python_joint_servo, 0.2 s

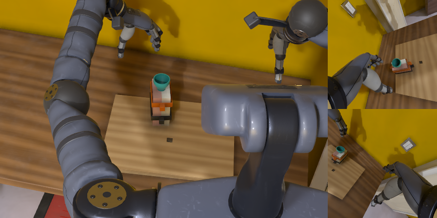R joints 98 34 -70 107 -113 99 -112, 555 -103 1166, 0 0 -100, 100 -1 0, 96, tips 15 -12 123, 21 106 124, 4 106 125, -13 107 122, -28 104 102. L joints 80 24 -46 42 82 -85 -54, 721 222 1039, 1 1 -100, -42 91 0, 84, tips 15 3 124, 21 -96 126, 4 -96 126, -12 -97 122, -27 -94 107. Torso joints 702. Base. Camera -407 141 1961, 70 0 -71, 4 -100 4
right.servo_j([1.715, 0.593, -1.229, 1.873, -1.968, 1.729, -1.962])
right.gripper.move(0.096)
right.move_thumb(0.015, -0.012, 0.123)
right.move_index(0.021, 0.106, 0.124)
right.move_middle(0.004, 0.106, 0.125)
right.move_ring(-0.013, 0.107, 0.122)
right.move_little(-0.028, 0.104, 0.102)
left.servo_j([1.390, 0.420, -0.802, 0.726, 1.440, -1.479, -0.949])
left.gripper.move(0.084)
left.move_thumb(0.015, 0.003, 0.124)
left.move_index(0.021, -0.096, 0.126)
left.move_middle(0.004, -0.096, 0.126)
left.move_ring(-0.012, -0.097, 0.122)
left.move_little(-0.027, -0.094, 0.107)
torso.move(0.702)
base.move(0.000, 0.000, 0.000)

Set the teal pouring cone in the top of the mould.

left.servo_j([1.406, 0.415, -0.801, 0.686, 1.438, -1.487, -0.977])
left.move_thumb(0.015, 0.002, 0.124)
left.move_index(0.021, -0.097, 0.126)
left.move_middle(0.004, -0.097, 0.126)
left.move_little(-0.028, -0.097, 0.106)
